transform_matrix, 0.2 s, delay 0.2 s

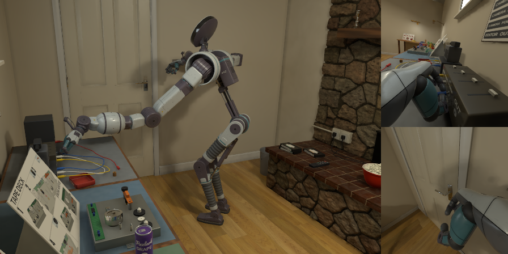R 604 -399 1114, 14 56 -82, 96 -26 -1, 14, tips 24 35 133, 26 83 135, 9 55 93. L 604 1016 815, 30 65 -70, 78 -58 -21, 0, tips 20 -43 132, 28 -68 136, 9 -55 78. Base. Camera -670 2229 1446, 36 -89 -28, -93 -38 1
right matrix: 0.222 0.965 0.141 0.604 0.788 -0.262 0.557 -0.399 0.575 -0.012 -0.818 1.114; gripper: 0.014; thumb: 0.024 0.035 0.133; index: 0.026 0.083 0.135; middle: 0.009 0.055 0.093
left matrix: 0.546 0.783 0.297 0.604 0.482 -0.584 0.653 1.016 0.685 -0.213 -0.697 0.815; gripper: 0.000; thumb: 0.020 -0.043 0.132; index: 0.028 -0.068 0.136; middle: 0.009 -0.055 0.078
base: 0.000 0.000 0.000

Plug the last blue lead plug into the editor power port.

right matrix: 0.222 0.965 0.140 0.605 0.787 -0.263 0.558 -0.398 0.575 -0.013 -0.818 1.114
left matrix: 0.547 0.783 0.297 0.609 0.483 -0.584 0.653 1.021 0.684 -0.214 -0.697 0.817; thumb: 0.027 -0.063 0.122; index: 0.031 -0.048 0.122
